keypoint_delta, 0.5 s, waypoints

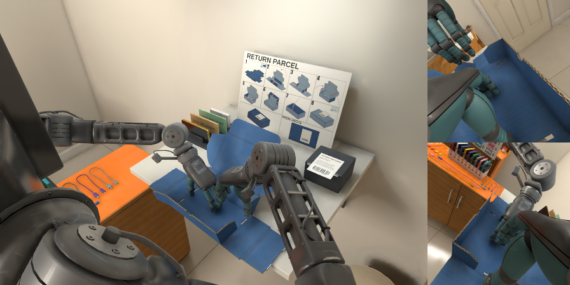R 9 602 553, 1 100 0, -72 1 70, 72, tips 15 3 124, 21 90 125, 4 90 126, -12 91 122. L -86 689 656, 0 100 0, -72 0 69, 83, tips 16 2 125, 21 -95 125, 3 -97 124, -13 -96 122. Base. Camera 1525, -4 58 81, 100 8 0

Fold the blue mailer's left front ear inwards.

R477511521502500496496500502t500500500i500500500m500500500r500500500 L461417509492492494484505531t499496500i500503500m501506501r500504500 B500500500
